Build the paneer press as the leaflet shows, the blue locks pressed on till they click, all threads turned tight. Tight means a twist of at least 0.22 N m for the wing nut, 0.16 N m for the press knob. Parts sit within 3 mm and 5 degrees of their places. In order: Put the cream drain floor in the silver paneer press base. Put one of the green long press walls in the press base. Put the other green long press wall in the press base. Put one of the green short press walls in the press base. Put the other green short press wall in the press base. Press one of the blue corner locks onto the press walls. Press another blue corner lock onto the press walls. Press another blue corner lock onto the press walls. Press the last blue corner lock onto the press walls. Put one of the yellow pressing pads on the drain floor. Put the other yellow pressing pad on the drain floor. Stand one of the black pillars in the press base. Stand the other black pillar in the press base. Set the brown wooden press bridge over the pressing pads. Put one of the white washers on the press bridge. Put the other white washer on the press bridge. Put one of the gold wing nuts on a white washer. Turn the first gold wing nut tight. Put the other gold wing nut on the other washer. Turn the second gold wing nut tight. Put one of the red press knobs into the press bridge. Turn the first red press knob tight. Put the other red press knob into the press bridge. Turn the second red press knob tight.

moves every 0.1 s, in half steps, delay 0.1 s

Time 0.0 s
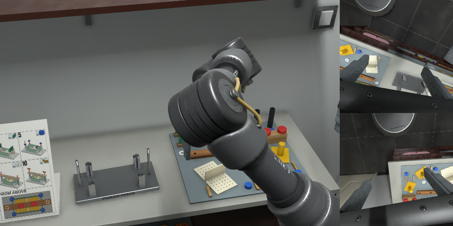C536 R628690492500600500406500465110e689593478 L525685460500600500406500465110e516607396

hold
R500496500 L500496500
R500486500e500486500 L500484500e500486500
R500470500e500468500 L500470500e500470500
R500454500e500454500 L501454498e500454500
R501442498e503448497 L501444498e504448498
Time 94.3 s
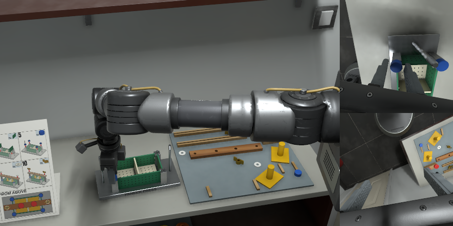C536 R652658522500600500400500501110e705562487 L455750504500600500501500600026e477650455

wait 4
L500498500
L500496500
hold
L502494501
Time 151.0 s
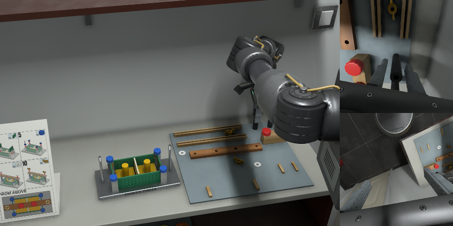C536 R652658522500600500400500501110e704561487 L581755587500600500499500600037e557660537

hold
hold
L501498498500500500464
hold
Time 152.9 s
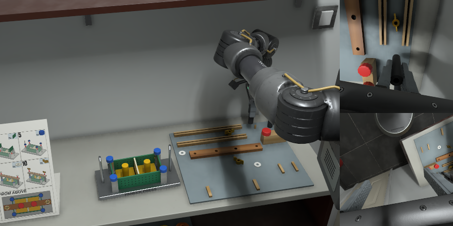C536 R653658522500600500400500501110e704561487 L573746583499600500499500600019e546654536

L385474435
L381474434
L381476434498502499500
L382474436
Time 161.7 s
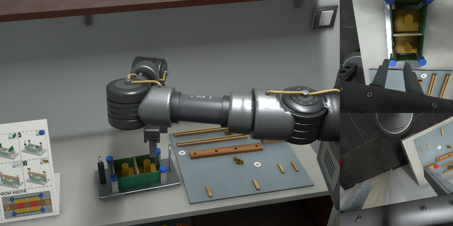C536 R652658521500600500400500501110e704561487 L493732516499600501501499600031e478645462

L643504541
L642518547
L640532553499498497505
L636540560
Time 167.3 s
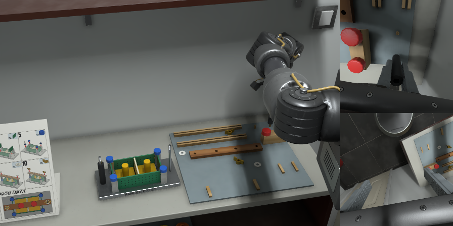C536 R652658522500600500400500501110e704561487 L595751590500600500499500600019e571657539

L467490480
L441490463
L417490446
L398490433
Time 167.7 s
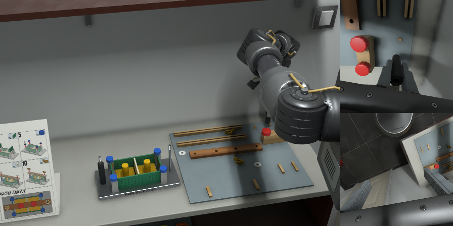C536 R653658522500600500400500501110e705561487 L590749586500600500499500600019e561654538

L388488425e357478461
L388486425e369474457
L388484425498502499500
L390482426
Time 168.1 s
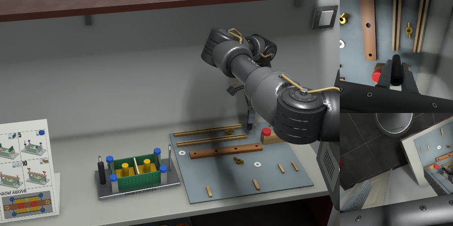C536 R652658522500600500400500501110e705561487 L570747573500600501499499600019e535650532

L388476425
L388470425
L386464425
Re500498500 L388456425500502500500e404468410
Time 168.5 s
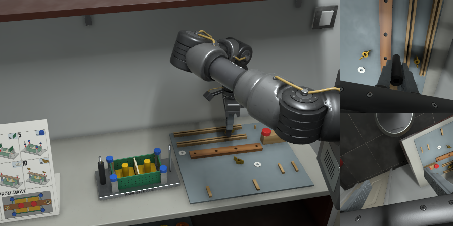C536 R652658522500600500400500501110e705561487 L549743559500600500500500600019e512646519

L388450425e411466402
L388442425
L388440425
L386440425
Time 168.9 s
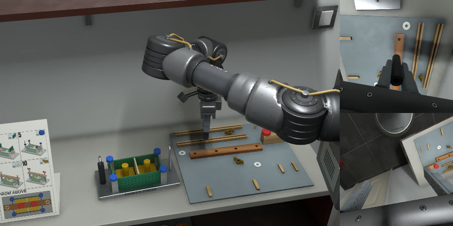C536 R652658522500600500400500501110e704561487 L528733545500600501500499600019e494640500

L390446426497502501500e446480393
L403462437e461486410
L427482449e472498429
L449496465e480510449
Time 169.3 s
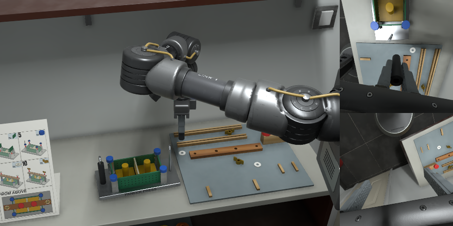C536 R652658521500600500400500501110e704561487 L507723531501600500501500600019e483637479

L467500480e488510468
L484502492e496502488
hold
L500500500
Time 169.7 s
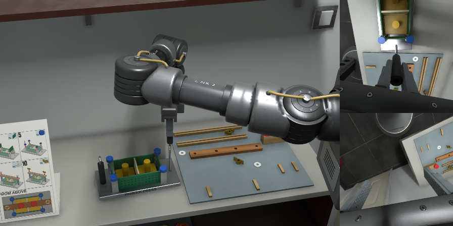C536 R652658522500600500400500501110e704561487 L499723526500600500501500600019e480639472

hold
hold
L500506500
L500514500
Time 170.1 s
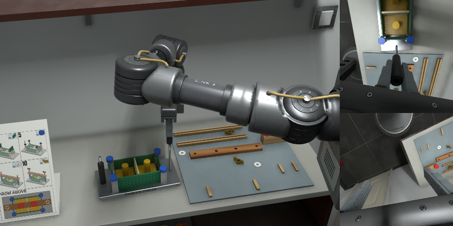C536 R652658522500600500400500501110e704561487 L499723526500600500501500600019e480639472

L500518500
L500516500
hold
L500504500502500501500
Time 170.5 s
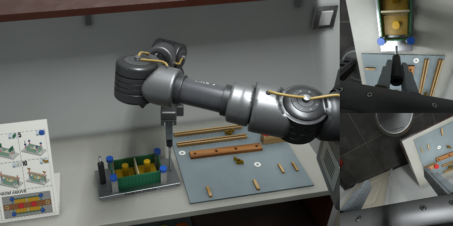C536 R652658522500600500400500501110e704561487 L499726526500600500501500600019e481639473

hold
hold
hold
L500510500
L500522500
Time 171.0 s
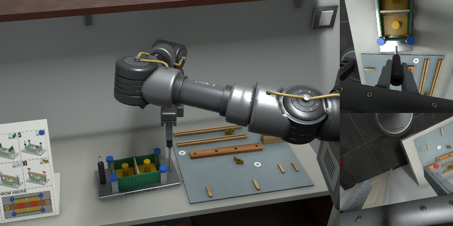C536 R652658521500600500400500501110e704561487 L499726526500600500501500600019e480640472

L500526500
L500518500
L500508500
hold
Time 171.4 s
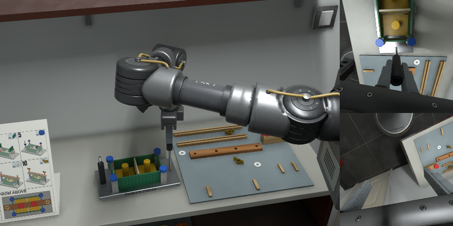C536 R652658521500600500400500501110e704561487 L499730527500600500501500600019e481640473

L500506500
hold
hold
L502506501
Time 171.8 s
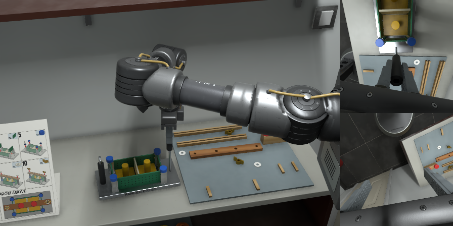C536 R652658521500600500400500501110e704561487 L499730527500600500501500600019e481641473

L504504501
L501504503
L497504501
L496504499
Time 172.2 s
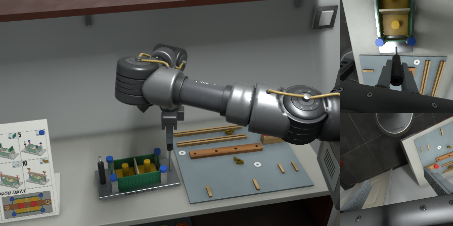C536 R652658521500600500400500501110e704561487 L499730527500600500501500600019e481640473

L494504498
L496504499
L500504500
L503504499
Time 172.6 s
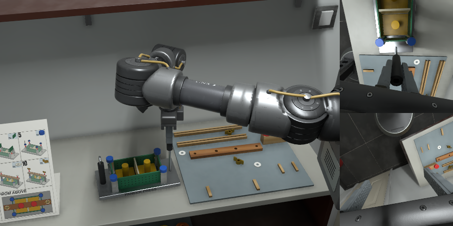C536 R653658521500600500400500501110e704561487 L499730527500600500501500600019e481641473

L504504499
L503504499
L499504497
L497504497
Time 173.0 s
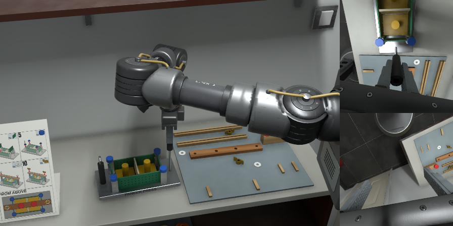C536 R652658521500600500400500501110e704561487 L499730527499600500501500600019e481641473

L495504496
L497504497
L500504500
hold
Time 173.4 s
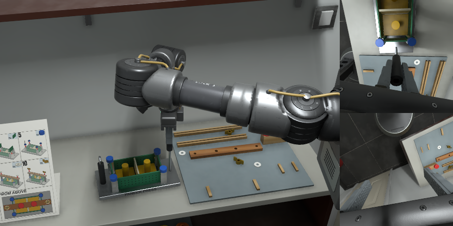C536 R652658522500600500400500501110e704561487 L499731526500600501501499600019e480641472

hold
hold
L500508500
L498518499
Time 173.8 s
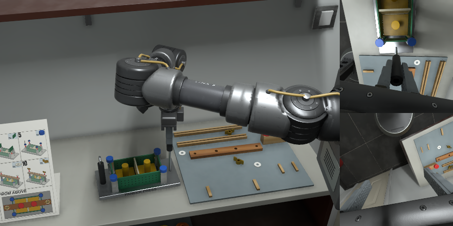C536 R652658522500600500400500501110e704561487 L499731527500600500501500600019e481641473

L498534499
L498544499
L498554499
L498560499
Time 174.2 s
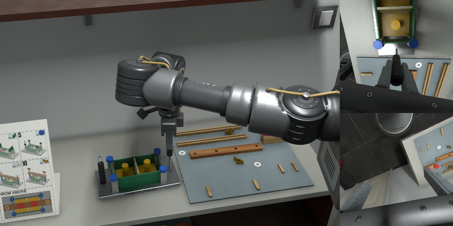C536 R652658522500600500400500501110e704561487 L499737526500600500501500600019e481642474

L498564499
L498562499
L498554499
L498544499
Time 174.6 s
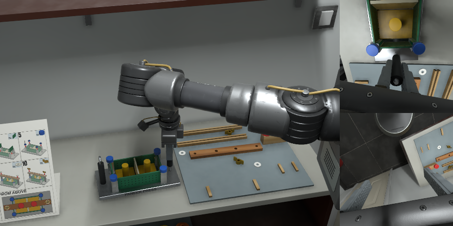C536 R652658522500600500400500501110e704561487 L499749526500600500501500600019e482646477

L498530499
L498518499
L498508499
hold
